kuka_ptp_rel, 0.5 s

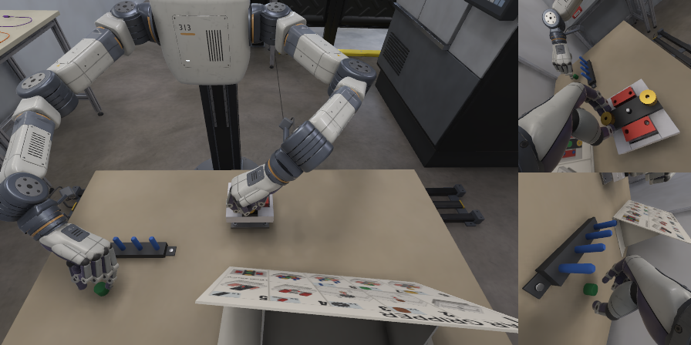R joints 76 28 -77 49 111 -49 -97, 777 -177 41, 57 0 -82, 0 100 0, 24, tips 15 20 125, 15 73 126, 6 44 74, -10 40 66, -21 39 60. L joints 80 36 -75 71 110 -74 -55, 624 142 94, 0 0 -100, -7 100 0, 21, tips 14 -27 124, 23 -64 125, 6 -64 125, -10 -43 56, -22 -42 50. Torso joints 621. Camera 980 152 607, -67 2 -74, 2 100 1

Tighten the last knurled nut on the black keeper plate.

R: PTP_REL {A1 -0.03, A2 -0.13, A3 0.06, A4 -0.30, A5 0.08, A6 -0.08, A7 -0.20}
R: GRIP(23.8)
L: PTP_REL {A1 3.06, A2 7.27, A3 -7.41, A4 21.59, A5 -32.71, A6 13.96, A7 68.52}
L: GRIP(28.5)
L: SET_thumb({thumb_x 0.5, thumb_y 3.0, thumb_z 0.5})
L: SET_index({index_x 1.0, index_y -1.8, index_z 0.1})
L: SET_middle({middle_x -0.1, middle_y -3.5, middle_z 0.3})
L: SET_ring({ring_x 0.1, ring_y 2.2, ring_z 6.1})
L: SET_little({little_x 0.6, little_y 2.0, little_z 5.1})
